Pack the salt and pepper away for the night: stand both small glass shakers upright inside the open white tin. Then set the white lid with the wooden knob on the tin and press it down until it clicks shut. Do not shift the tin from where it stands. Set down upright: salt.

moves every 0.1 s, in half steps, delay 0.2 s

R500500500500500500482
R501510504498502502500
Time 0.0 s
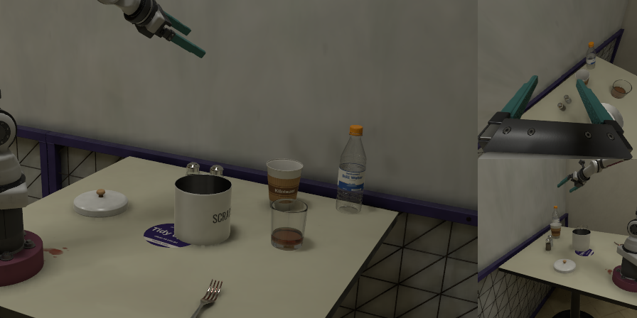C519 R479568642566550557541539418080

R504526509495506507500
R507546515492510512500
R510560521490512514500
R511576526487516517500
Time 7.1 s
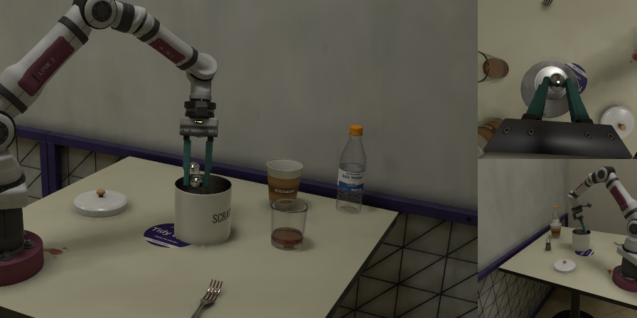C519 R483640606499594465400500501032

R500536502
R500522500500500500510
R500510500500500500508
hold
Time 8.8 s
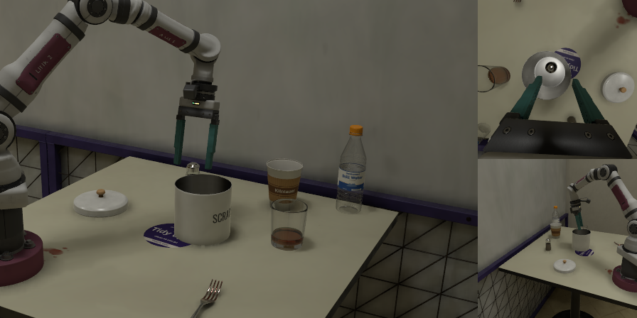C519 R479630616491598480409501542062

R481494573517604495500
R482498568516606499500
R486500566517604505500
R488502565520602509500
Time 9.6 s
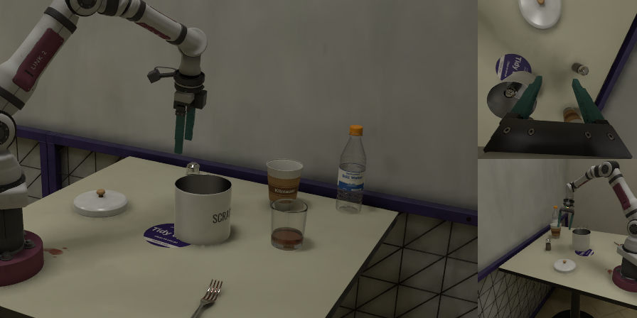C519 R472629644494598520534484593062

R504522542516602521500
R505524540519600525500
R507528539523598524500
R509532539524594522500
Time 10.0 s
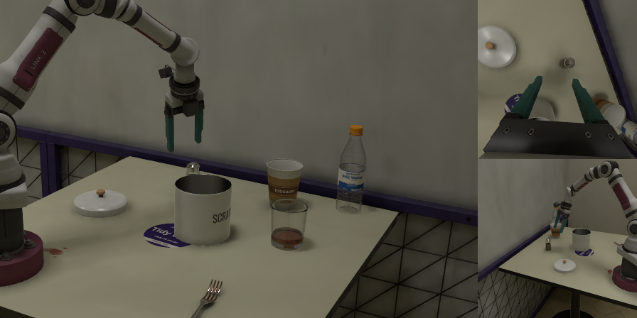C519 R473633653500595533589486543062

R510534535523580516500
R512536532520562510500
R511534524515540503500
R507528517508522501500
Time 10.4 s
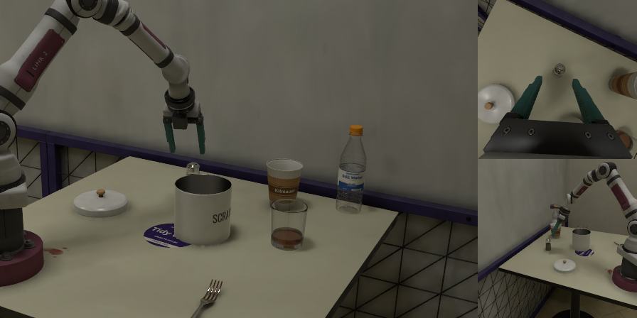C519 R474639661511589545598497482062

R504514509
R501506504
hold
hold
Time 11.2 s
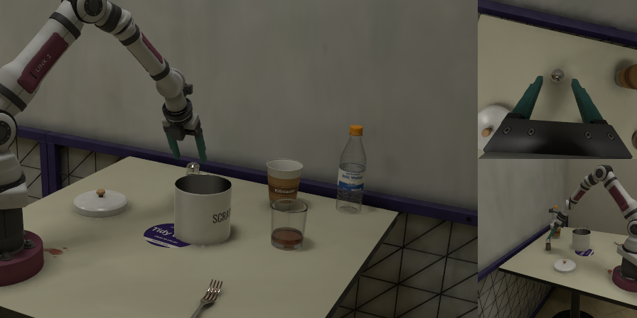C519 R476646665516587547595500468053

R505532515
R505526513
R503516508
hold
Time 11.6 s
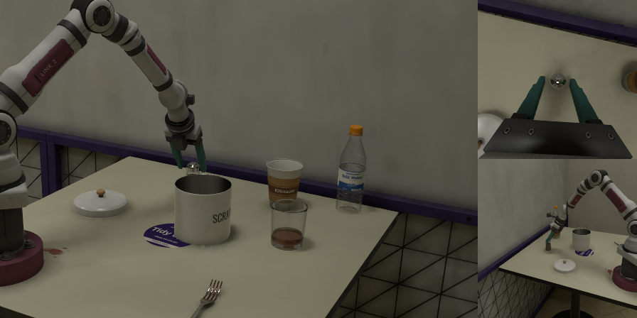C519 R477653669516587547595500468050

hold
R500500500500500500460
R500500500500500500460
R500500500500500500460
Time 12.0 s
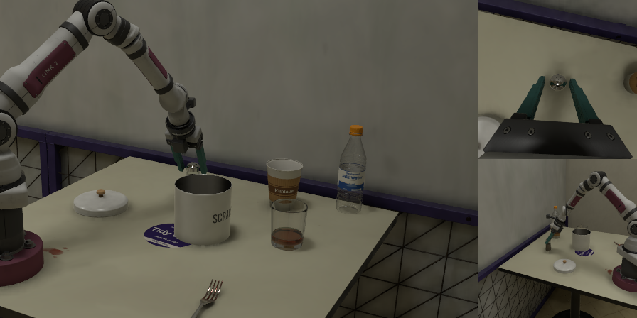C519 R477654669516587547595500468050

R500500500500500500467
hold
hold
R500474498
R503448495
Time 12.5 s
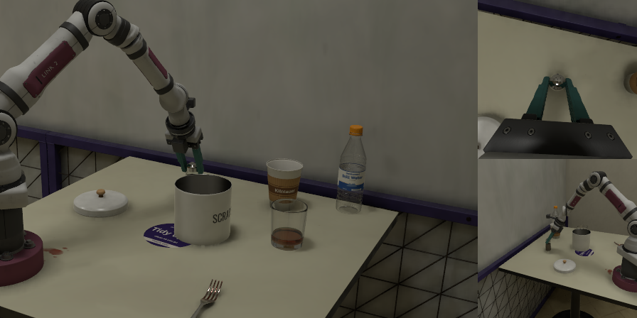C519 R477654669516587547595500468032

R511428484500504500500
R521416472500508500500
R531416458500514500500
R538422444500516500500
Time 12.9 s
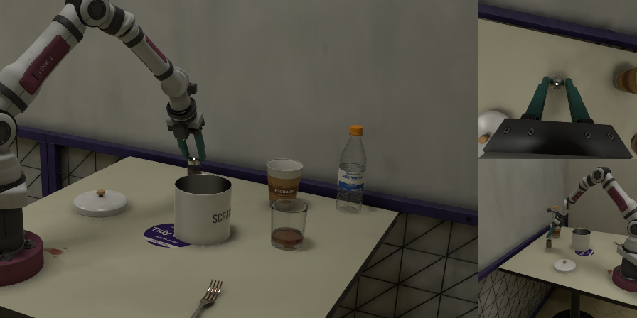C519 R478645668517587547594500467034

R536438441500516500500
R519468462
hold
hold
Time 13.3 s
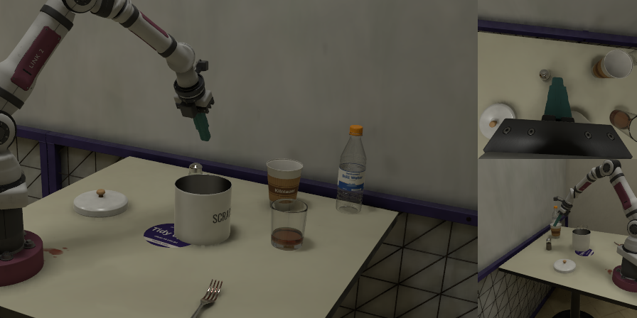C519 R486628656522586546590500456000

hold
R488522510500496500540
R475546521500490500540
R469562528500488500540
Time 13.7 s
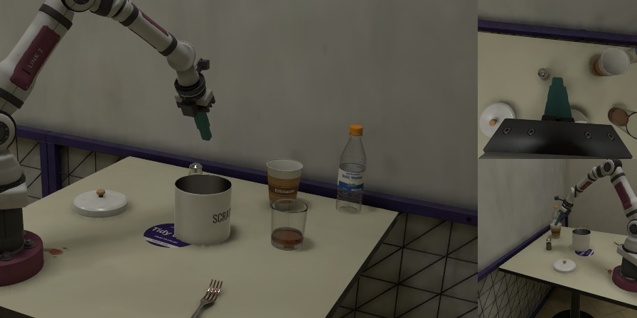C519 R486628656522586545590500457000

R467566529500488500540
R472552524500490500531
R482534513500492500500
R491516506
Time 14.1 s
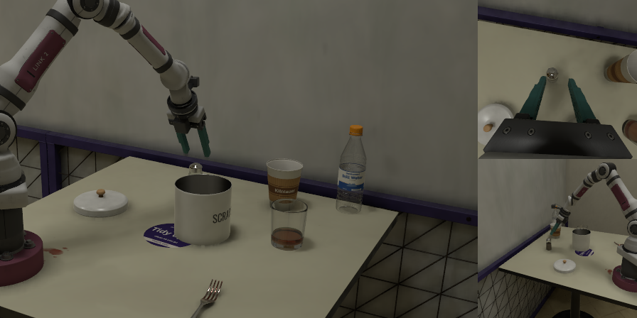C519 R479641662518587547593500464052

hold
hold
hold
R503512508500500500488
R505526515
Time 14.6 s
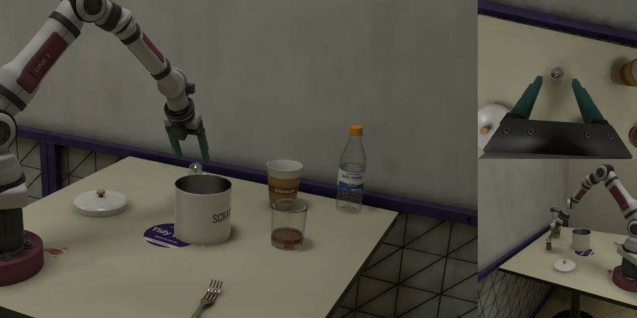C519 R477644663517586547594500467062

R506534519
R508534519
R507532517
R505526513
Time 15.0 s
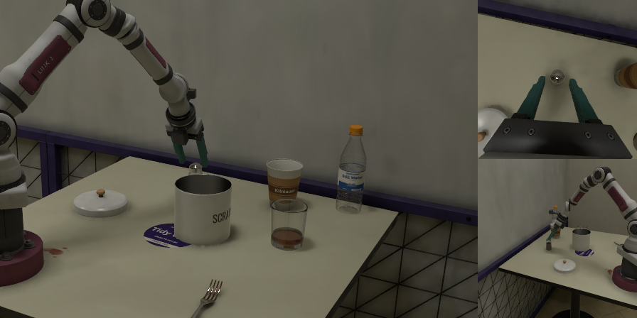C519 R478648665517587547594500467050

R503516508
hold
hold
R500498500500500500460
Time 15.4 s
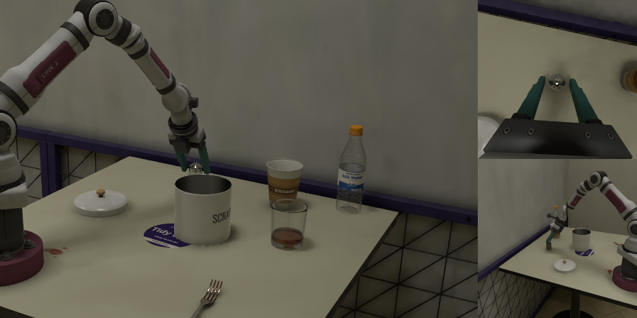C519 R479654668517587547594500467050

R500500500500500500460
R500500500500500500460
R500500500500500500460
hold
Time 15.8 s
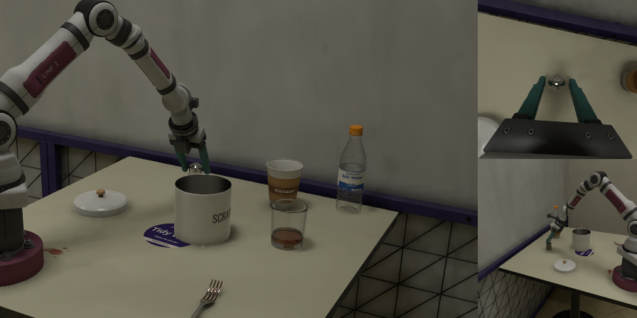C519 R479654668517587547594500467041

hold
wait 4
R500474500
R502448498500502500500
R510428486500504500500
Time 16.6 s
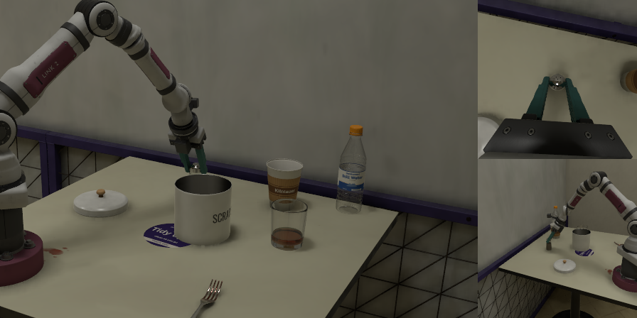C519 R479654668517587547594500467032

R519420472500508500500
R529416458500512502500
R537418444500514500500
R536428432500518500500
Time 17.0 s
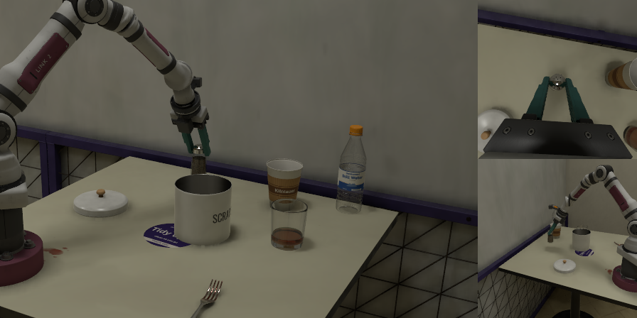C519 R481640665518586547593500464032

R532440421498520500500
R526456408498520500500
R518470399498520500500
R509482395500520500500
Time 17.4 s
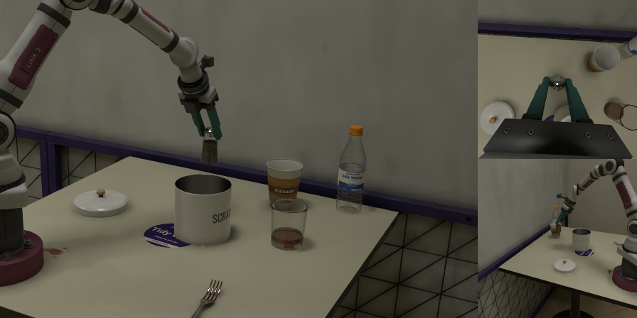C519 R488625652524586544588500453032

R503490396500520500500
R499496407498518500500
R496500421498514500500
R496504444498510500500
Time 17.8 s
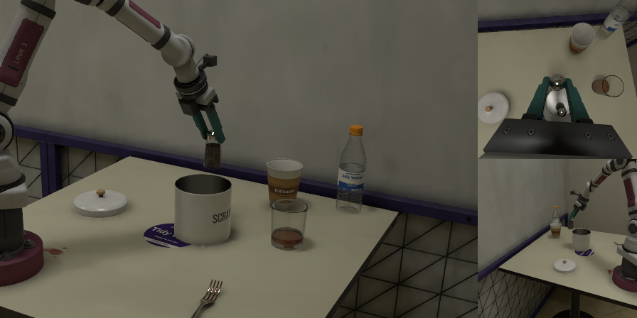C519 R491620628531586541580500439032

R497504464498506500500
R499502482
hold
hold
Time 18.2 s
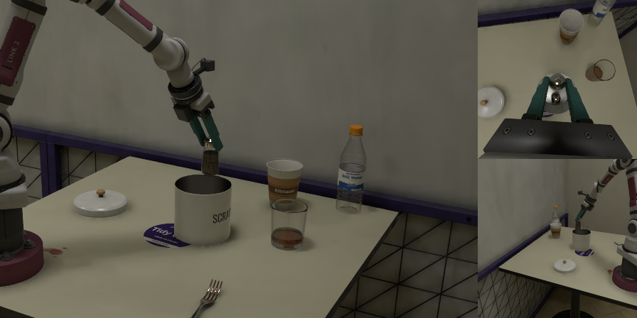C519 R490620618533586538576500435032

hold
R500520500
R500544500
R500562498
R500570498
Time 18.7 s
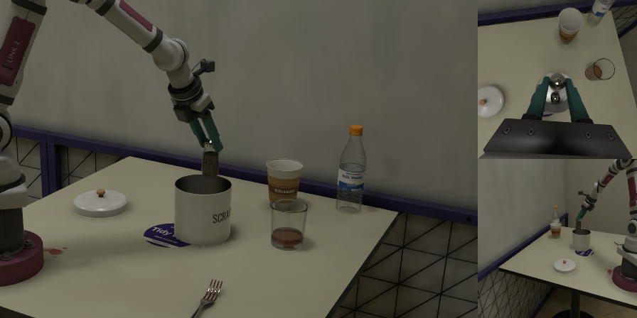C519 R490622617533587538576500435032

R500572500
R500572500
R500566498
R500558498500502500500
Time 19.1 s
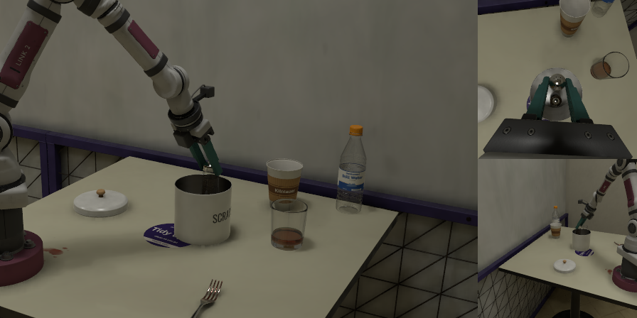C519 R490636617533586538576500435032

R498546500
R498536500
R500526500
R500518500500500500510
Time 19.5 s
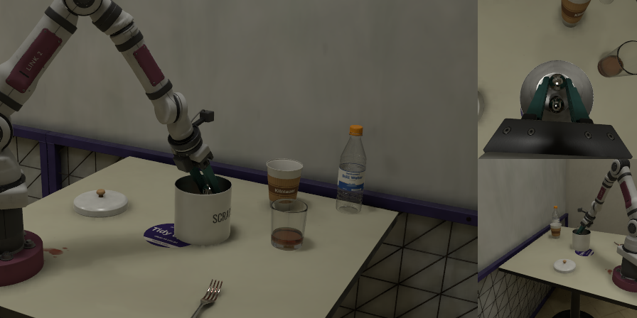C519 R490649617533587538575500434032

R500508500500500500508
hold
hold
hold
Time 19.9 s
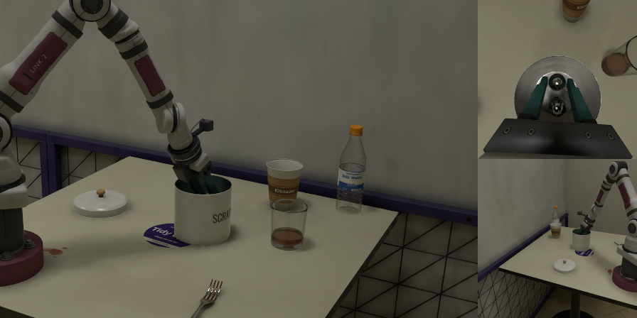C519 R490653617533587538575500434040

hold
R500476500
R500452500
R500436500
R496432503500498500500
R481434508500492500500
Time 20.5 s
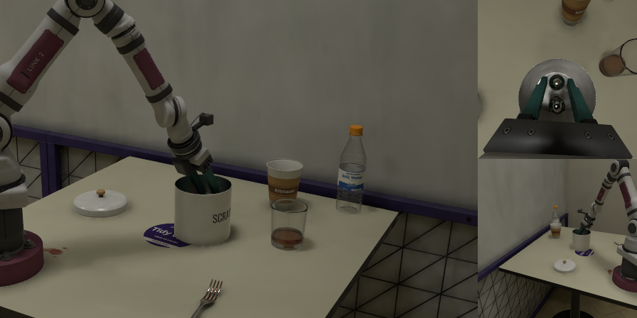C519 R490648617533587538575500434040

R460444514500484500506
R435466520500476502500
R416488528500468502500
R398508533500462502500
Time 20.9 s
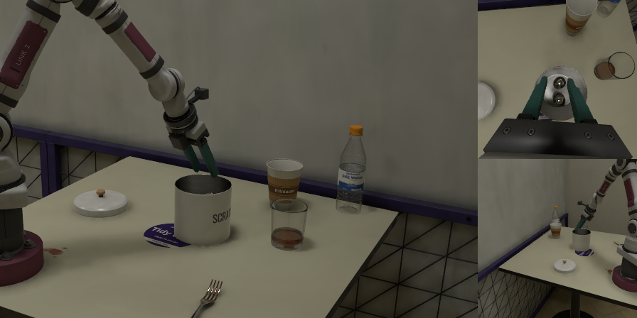C519 R488636618532586539578499437040

R389520537500458502500
R387530537500456502500
R387534535500456502500
R387538535500458502500
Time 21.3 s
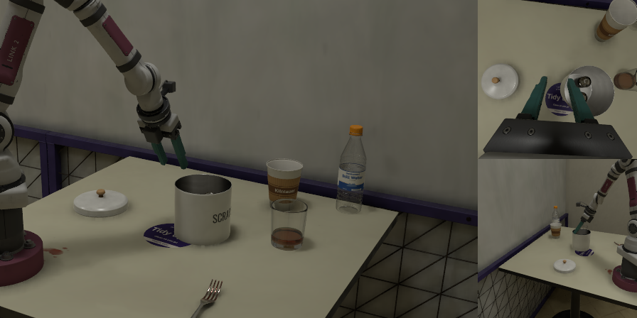C519 R466635625520587546592499460046

R390540534500458502500
R400540533500462502500
R414538530502468502500
R428538528500472502500
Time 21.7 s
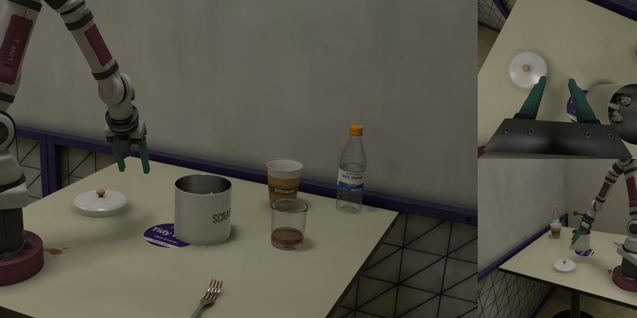C519 R446641631508587549599499485046

R442536525500478502500
R459532520500484502500
R476526515
R489516508500496500500
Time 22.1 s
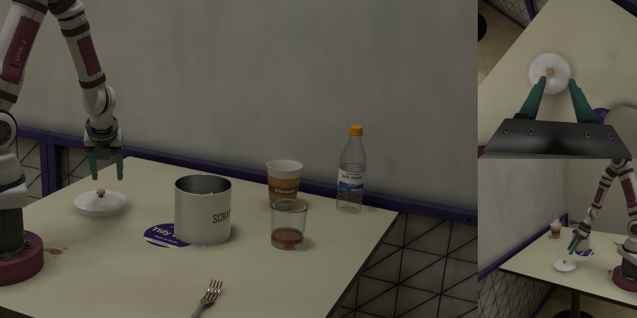C519 R429649638497587549600500507046

R496506503
hold
hold
R498516509500500500490
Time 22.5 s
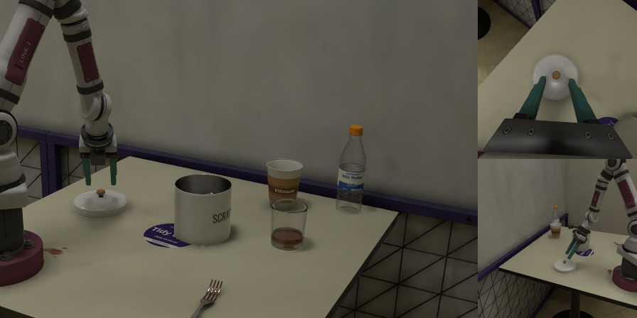C519 R424653640494587549599500513046

R497532519
R496538521
R495534519
R498522511
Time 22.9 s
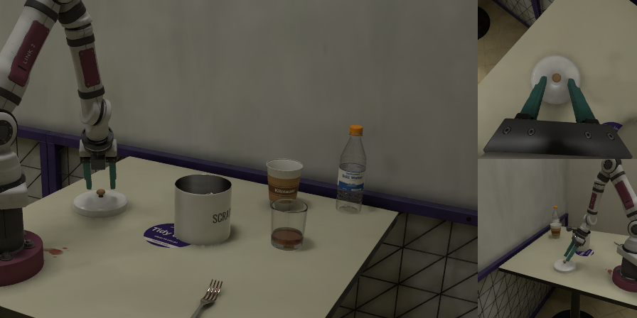C519 R424657643493587549599500513037

R500508502502500500500
R500500500
R500498500500500500464
hold
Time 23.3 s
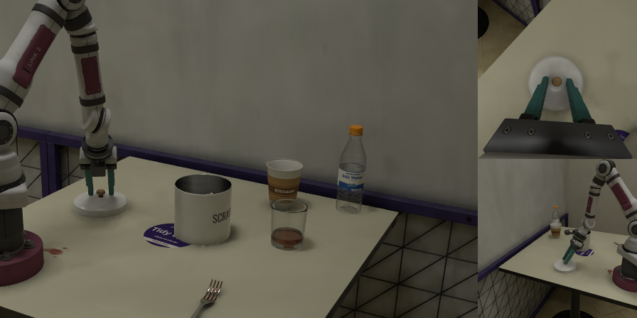C519 R423661645494587550599500513036

R500500500
hold
hold
hold
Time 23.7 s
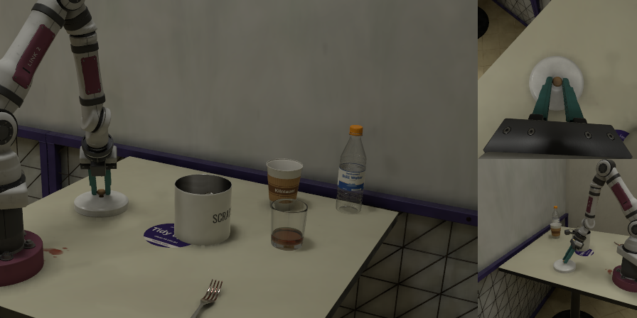C519 R423661645494587549599500513020

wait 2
R500476500
R504450497500502500500
R517436493500506500500
R530432486500510502500
R543432480500514500500
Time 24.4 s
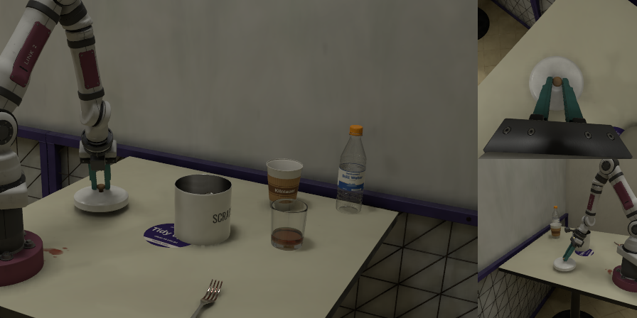C519 R423656644494587549599500513019

R552436474500520500500
R563438468500524500500
R571438465500526500500
R578438461500528500500
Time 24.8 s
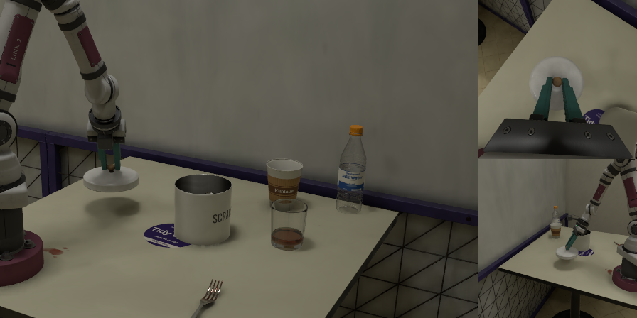C519 R430644641498587550600500505019

R584442458500530498500
R589450455498532498500
R591458453498534498500
R594468450500534500500
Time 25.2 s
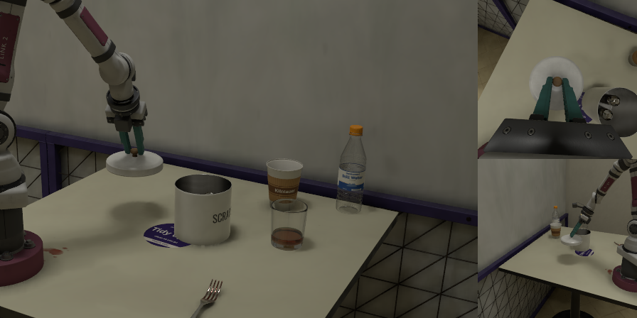C519 R448629632508586550599501483019

R598478449500534498500
R596492450500536498500
R593500450500534498500
R578512459500528498500
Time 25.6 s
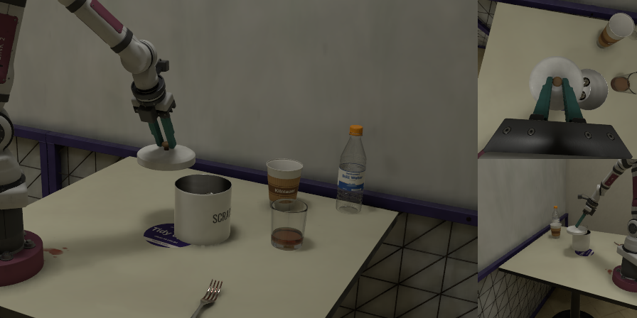C519 R467622622519587546592501460019

R559520469498522498500
R537526479500514498500
R518524488500508500500
R508516497
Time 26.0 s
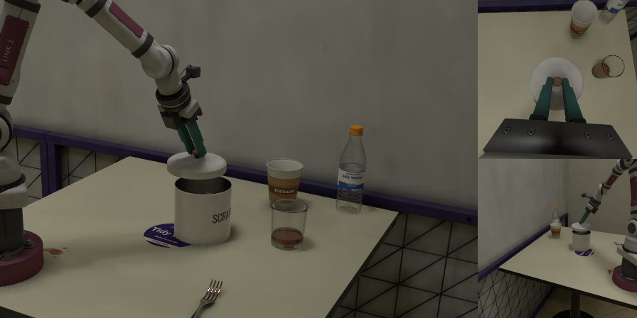C519 R482623614528587541582500443019

hold
hold
hold
R498512500
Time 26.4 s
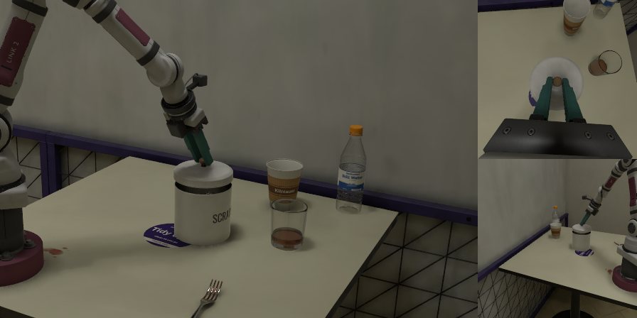C519 R486627612530587540579500439019

R498524500
R500530502
R500528500
R500522500
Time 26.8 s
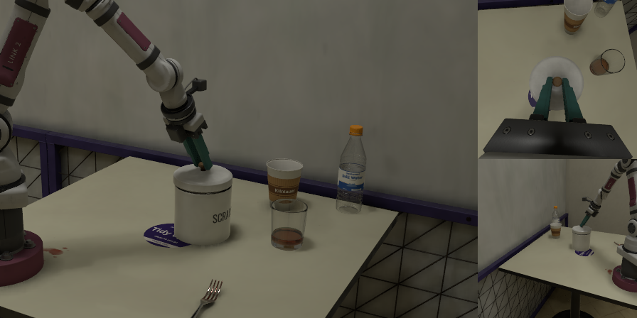C519 R486630612530587540579500439019

R500518500
R500514500
R498512498
R498512498
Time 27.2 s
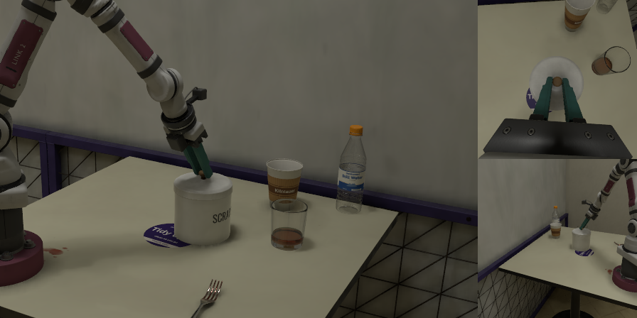C519 R486634612530587540579500439019

hold
hold
R498508498
R498504498498500502527
hold
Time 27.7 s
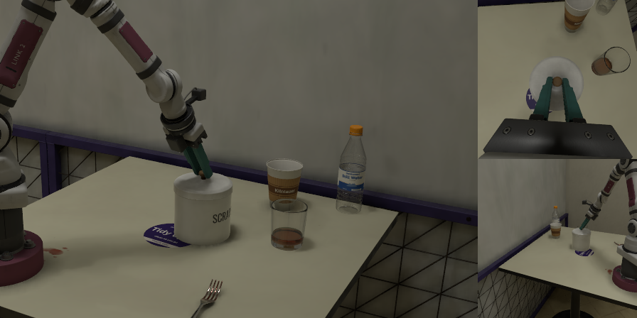C519 R486635612531586540579500439019

R500502500
hold
R500496498
R495482493
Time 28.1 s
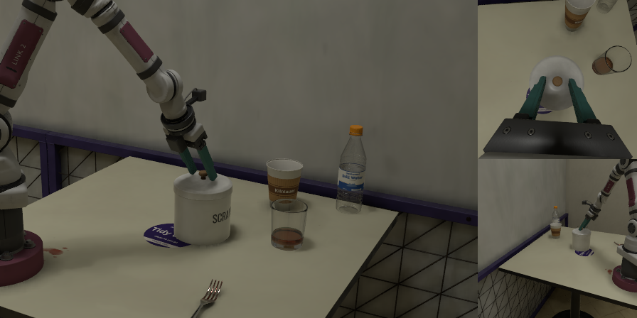C519 R486635612530587540579500439046

R487466486500500500514
R484452481
R484442479
R484434479
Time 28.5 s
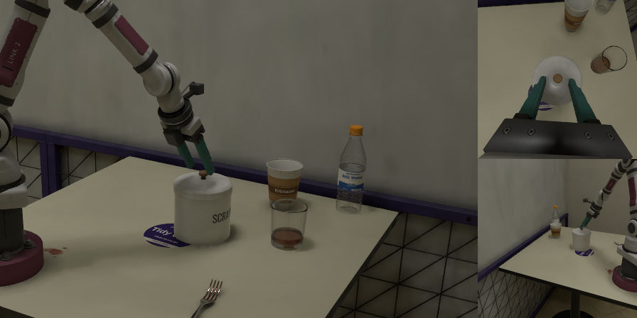C519 R484630610530586540579500439052

R484432481
R489444484
R492460489
R495478495
